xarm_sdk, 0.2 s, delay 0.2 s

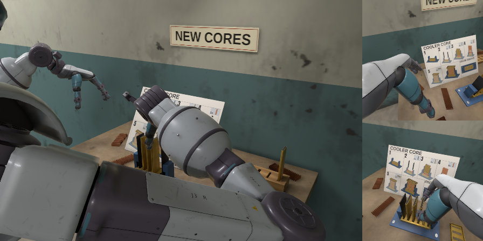R 643 -14 167, 2 41 -91, 100 -4 0, 20, tips 22 29 153, 23 84 154, 9 56 78. L 662 334 255, 0 -42 -91, -100 0 0, 119, tips 21 14 152, 30 -130 154, 6 -130 154. Base. Camera -34 -603 612, 76 53 -38, 57 -82 -1
right.set_servo_cartesian([642.9, -13.7, 167.0, 179.8, -24.1, 87.8])
right.set_gripper_position(145)
right.move_thumb(21.8, 29.5, 153.0)
right.move_index(22.6, 84.4, 154.4)
right.move_middle(8.7, 55.9, 78.1)
left.set_servo_cartesian([662.4, 333.8, 255.0, -179.7, -24.9, -90.4])
left.set_gripper_position(850)
left.move_thumb(21.4, 13.5, 151.9)
left.move_index(29.9, -129.6, 153.6)
left.move_middle(5.8, -130.1, 154.5)
base.move(0.0, 0.0, 0.0)

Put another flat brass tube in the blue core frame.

right.set_servo_cartesian([643.7, -13.4, 164.2, 180.0, -24.0, 87.7])
right.set_gripper_position(134)
right.move_thumb(21.9, 29.3, 153.0)
right.move_index(22.6, 84.9, 154.8)
right.move_middle(8.7, 55.9, 78.0)
left.set_servo_cartesian([663.2, 334.1, 254.2, -179.8, -24.9, -90.4])
left.move_thumb(21.3, 13.5, 151.9)
left.move_index(29.9, -129.5, 153.6)
base.move(0.1, 0.0, 0.0)
